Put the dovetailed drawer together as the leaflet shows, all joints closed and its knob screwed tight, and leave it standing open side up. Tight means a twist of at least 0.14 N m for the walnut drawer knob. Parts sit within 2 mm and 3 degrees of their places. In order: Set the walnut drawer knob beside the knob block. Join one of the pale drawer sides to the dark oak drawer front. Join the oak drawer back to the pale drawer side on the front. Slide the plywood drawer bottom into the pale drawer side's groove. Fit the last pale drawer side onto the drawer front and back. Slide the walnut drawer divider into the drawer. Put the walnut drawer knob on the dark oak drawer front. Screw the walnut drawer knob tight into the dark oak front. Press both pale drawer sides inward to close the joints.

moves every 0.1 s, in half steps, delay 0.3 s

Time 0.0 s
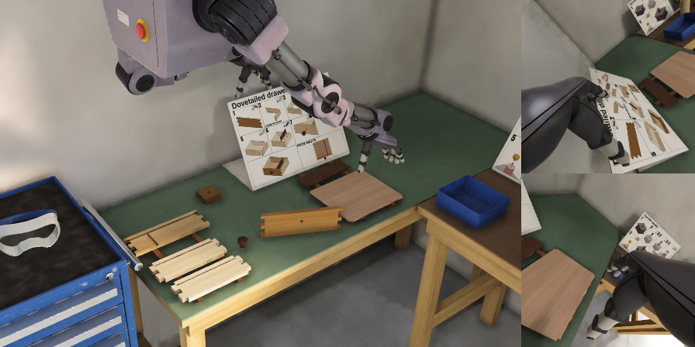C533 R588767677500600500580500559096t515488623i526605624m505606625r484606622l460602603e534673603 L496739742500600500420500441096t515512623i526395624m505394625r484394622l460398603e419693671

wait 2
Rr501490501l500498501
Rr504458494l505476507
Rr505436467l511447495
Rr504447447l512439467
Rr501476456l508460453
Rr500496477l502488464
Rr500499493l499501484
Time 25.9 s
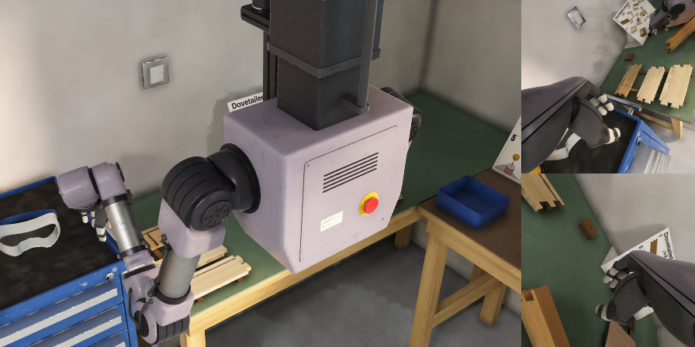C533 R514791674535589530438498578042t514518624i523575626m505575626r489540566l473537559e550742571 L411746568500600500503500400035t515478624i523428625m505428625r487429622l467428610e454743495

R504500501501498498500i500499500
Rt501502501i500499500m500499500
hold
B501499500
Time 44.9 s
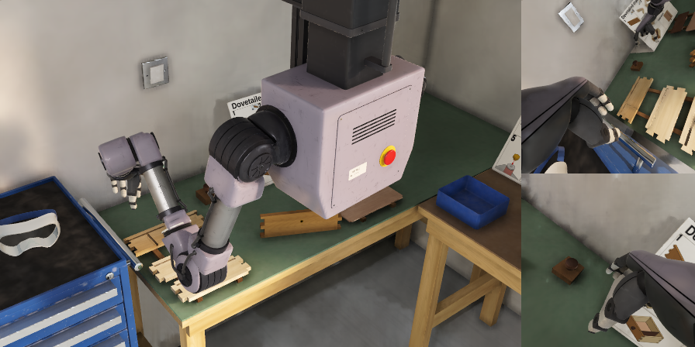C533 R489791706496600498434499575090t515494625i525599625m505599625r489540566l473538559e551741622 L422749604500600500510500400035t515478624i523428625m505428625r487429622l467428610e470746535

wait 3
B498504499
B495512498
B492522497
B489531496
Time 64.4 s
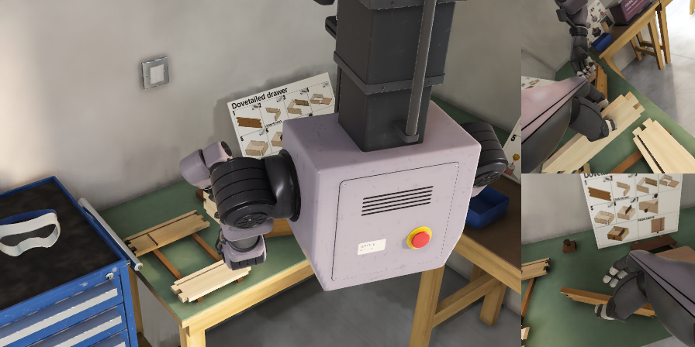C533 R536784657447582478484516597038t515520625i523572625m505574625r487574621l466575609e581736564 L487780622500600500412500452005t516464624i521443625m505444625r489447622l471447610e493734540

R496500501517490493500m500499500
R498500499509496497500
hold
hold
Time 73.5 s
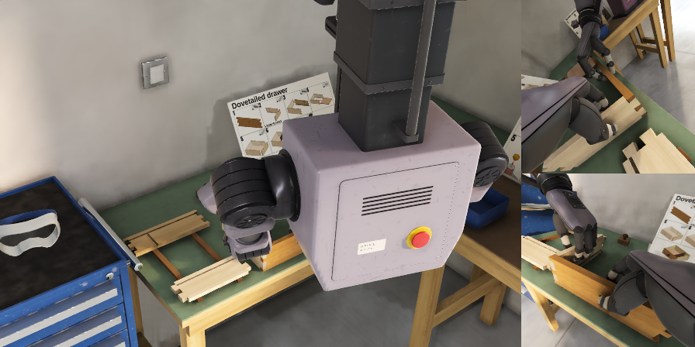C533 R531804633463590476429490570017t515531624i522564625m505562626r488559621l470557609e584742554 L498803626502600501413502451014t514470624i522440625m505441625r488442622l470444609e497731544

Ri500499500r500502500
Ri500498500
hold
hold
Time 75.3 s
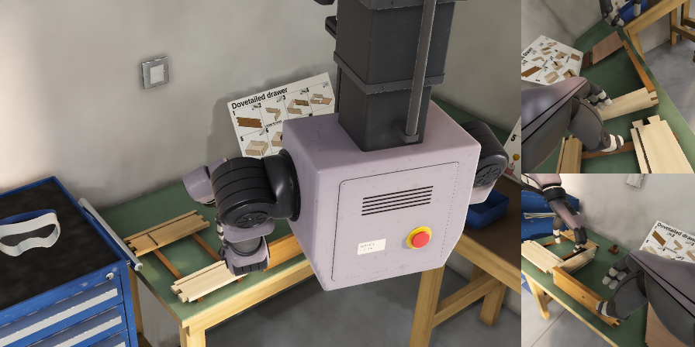C533 R547774634475596485426491566034t515523624i523571625m505571625r487571622l467572609e590745549 L480791625498600495441495419063t515493624i524414625m505414625r486414622l464413609e495736537

R579424468514494477500 L411488495508440502500i501494500l499493497
R563438472510496480500 L428490494508452501500
R545456478507498485500 L453490498506468500500
R523476486 L473494500504482501500
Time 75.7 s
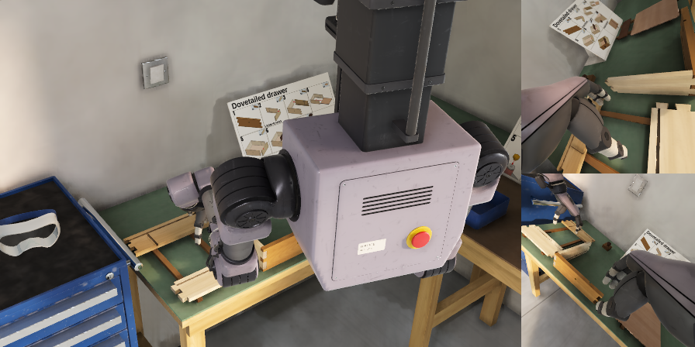C533 R565757630491600496422496563034t515523624i523571625m505571625r487571622l467572609e599746548 L461790625500600496483496402090t515506624i525401625m505400625r484400622l462404606e489739531

R510490495501498496500
hold
L501502498
hold
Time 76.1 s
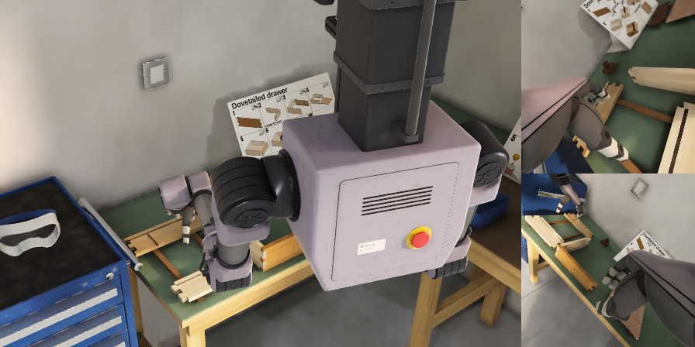C533 R573749626499600500421499562034t515523624i523571625m505571625r487571622l467572609e606746547 L452788625500600500504500400093t515507624i525399625m505399625r484398622l461401605e486740528

hold
hold
hold
L501502498
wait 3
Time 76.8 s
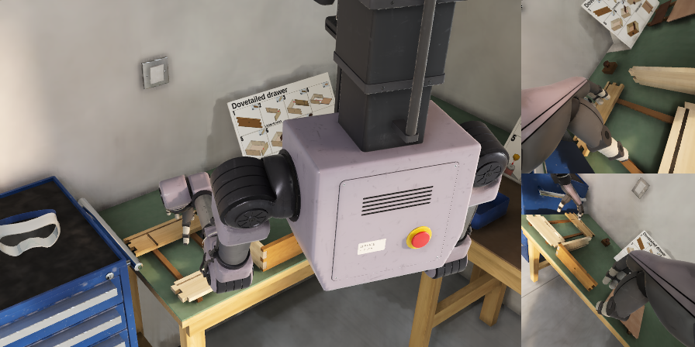C533 R573749626500600500421500561034t515523624i523571625m505571625r487571622l467572609e606746548 L452789624500600500504500400093t515507624i525399625m505399625r484398622l461401605e486741528

hold
B502497503
B507491509
B513482516
B519475522
B524467529
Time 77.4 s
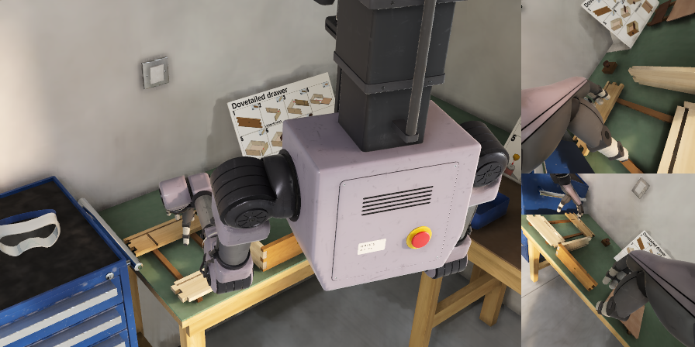C533 R573749626500600500421500561034t515523624i523571625m505571625r487571622l467572609e606746548 L452789624500600500504500400093t515507624i525399625m505399625r484398622l461401605e486741528

B528462535
B533456540
B537451544
B541447548
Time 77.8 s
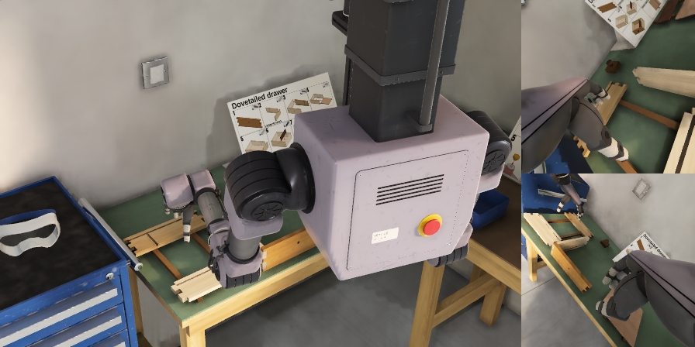C533 R572749638500600500417500556034t515523624i523571625m505571625r487571622l467572609e611746566 L451789628500600500511500401093t515507624i525399625m505399625r484398622l461401605e493741536

B543445550
B545443553
B546441555
B546440555
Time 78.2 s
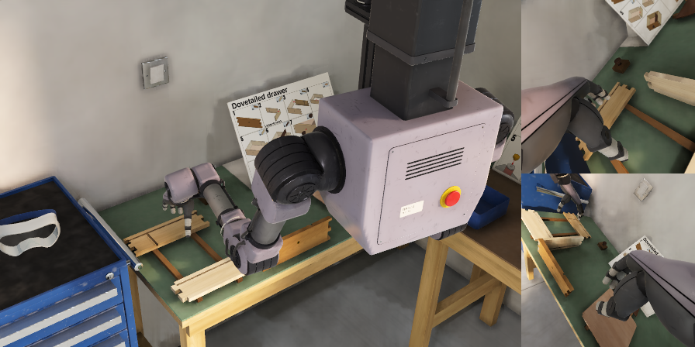C533 R569749658500600500411500546034t515523624i523571625m505571625r487571622l467572609e615746587 L450789634500600500522500402093t515507624i525399625m505399625r484398622l461401605e501741545

B546441554
B545442553
B543445551
B540448548
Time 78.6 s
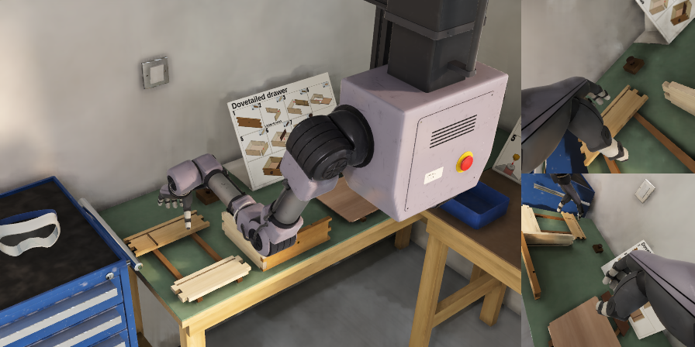C533 R560749686500600500405500530034t515523624i523571625m505571625r487571622l467572609e617746628 L446789643500600500538500408093t515507624i525399625m505399625r484398622l461401605e513741566

B536453544
B532458538
B528463534
B523469528
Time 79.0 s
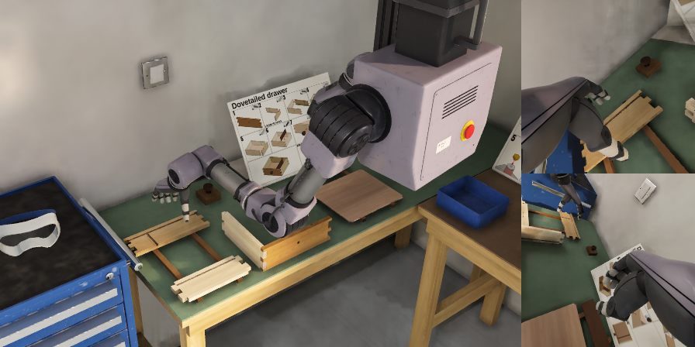C533 R550749707500600500402500518034t515523624i523571625m505571625r487571622l467572609e614746652 L443789649500600500550500413093t515507624i525399625m505399625r484398622l461401605e518741579

B517477521
B512484514
B507491508
hold
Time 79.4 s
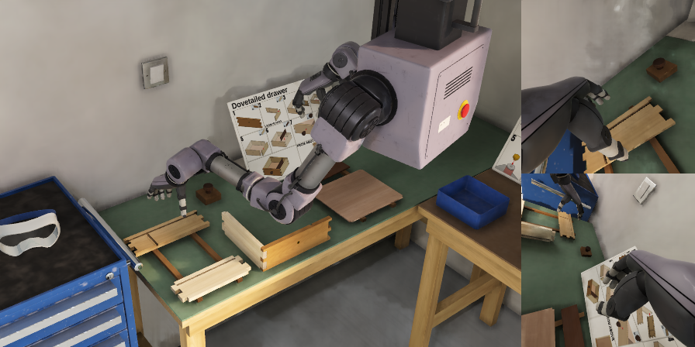C533 R540749722500600500400500508034t515523624i523571625m505571625r487571622l467572609e610746674 L439789654500600500558500419093t515507624i525399625m505399625r484398622l461401605e521741591

hold
hold
hold
hold
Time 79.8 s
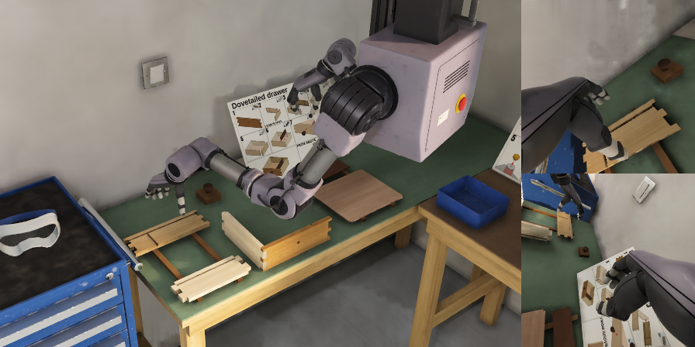C533 R537749726500600500400500505034t515523624i523571625m505571625r487571622l467572609e608746680 L438789655500600500560500420093t515507624i525399625m505399625r484398622l461401605e521741595

L500512500
L500526497
L502548496
L502566496500502500500
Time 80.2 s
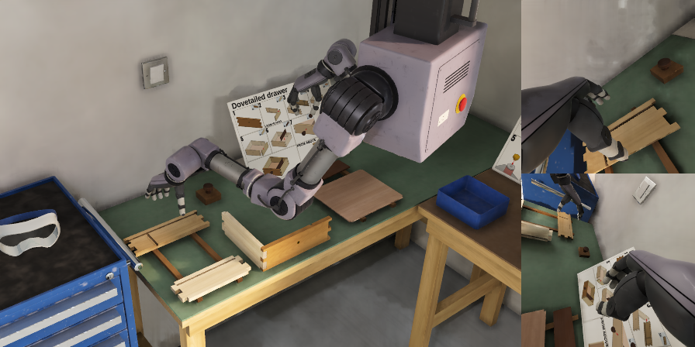C533 R537749725500600500400500506034t515523624i523571625m505571625r487571622l467572609e608746679 L438789655500600500560500420093t515507624i525399625m505399625r484398622l461401605e521741595

L500572497
L500566497
L500554500
L500542500t500496500i500502500m500502500r500501500l500501501
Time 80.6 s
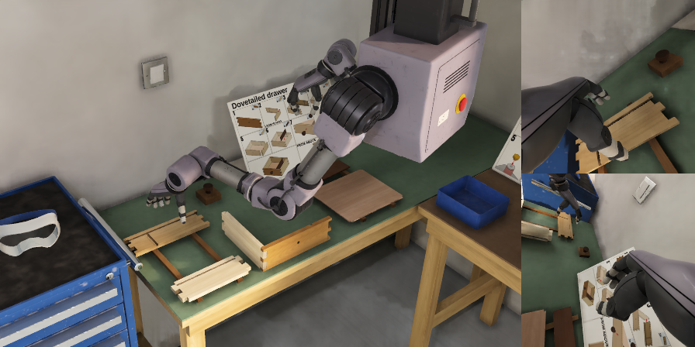C533 R537749725500600500400500506034t515523624i523571625m505571625r487571622l467572609e608746679 L438798654500600500560500420093t515507624i525399625m505399625r484398622l461401605e521741595

L500530500t500493500i499505500m500505500r500504500l501504502
L500520500m500505500l501503502
Lt500494500i500505500m500505500r500504500
L500502500t500493500i500505500m500505500r500504500l501503501
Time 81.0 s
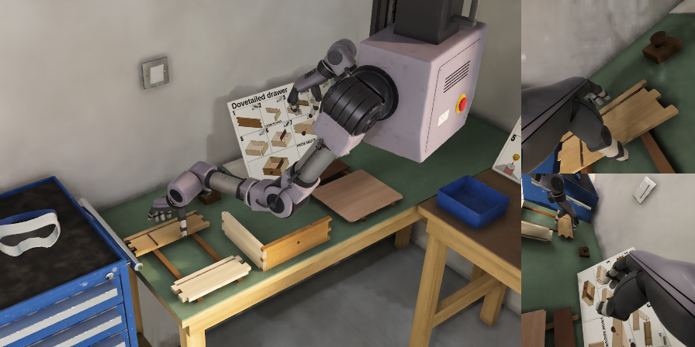C533 R537749725500600500400500505034t515523624i523571625m505571625r487571622l467572609e608746679 L438809654500600500560500420092t515507624i525400625m505399625r484398622l461401605e519739596

Lt500497500i500505500m500505500r500504500l501505502
Li500500499m500505500r500504500l501505502
Lt500489501i500504501m500502500r500505500
Lt501470499i499513501m500506500r501506500
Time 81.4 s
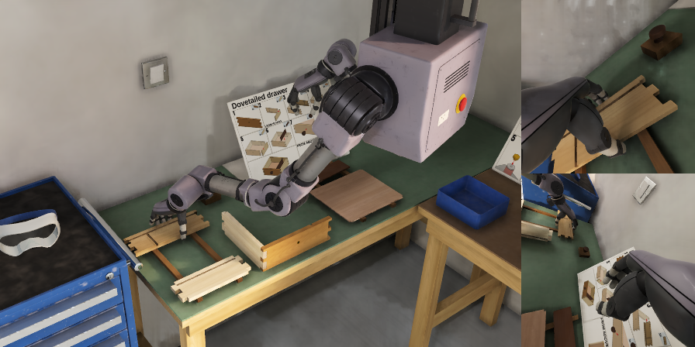C533 R537749725500600500400500505034t515523624i523571625m505571625r487571622l467572609e608746679 L438812654500600500560500420078t515499624i525406625m505405625r485403622l462407608e518739596

Lt503455493i498522500m500510499
Lt503452490i498525499m500513499r500506500
Lm500514499
Li498526499r500507500
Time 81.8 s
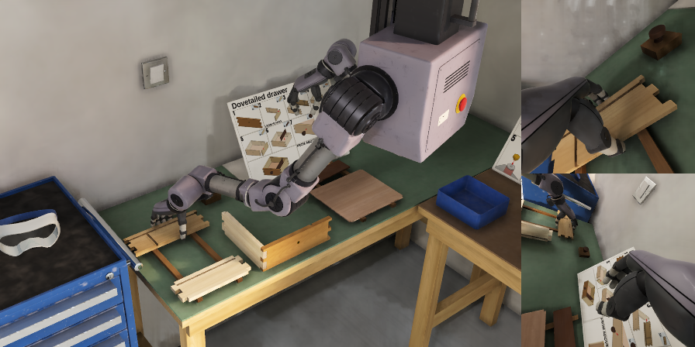C533 R537749725500600500400500505034t515523624i523571625m505571625r487571622l467572609e608746680 L438812654500600500560500420074t515496624i525407626m505407625r485407622l463412609e518739596

Li498526499
Lt504454490i498526499
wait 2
Lt502476499i499513501m500507500r500504500
Lt499500500i500500501m500501500r500500501
L500498500t500501500i500499500m500499500r500499500l500499500
Lr500499500
L500500500t500499500i500499500m500499500r500499500l500498499
Lt500499500i500499500m500499500r500498500
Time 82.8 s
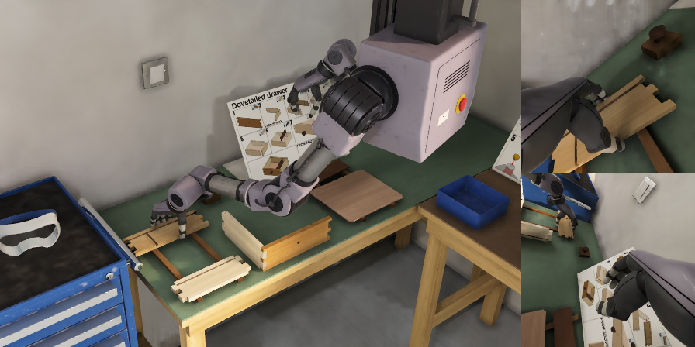C533 R537749725500600500400500505034t515523624i523571625m505571625r487571622l467572609e608746679 L438812654500600500560500420076t514497625i525406626m505406625r485406622l463412609e518739596

Lt500504500i500495500m500495500r500495500l499495498
Lt501509499i501493499m500492500r499492500l498493497
Lt501513499i501491499m500490500r499490500l498489495
Lt501507500m500494500r499494500
Lt500502500i500498500m500498500r500499500l499493497
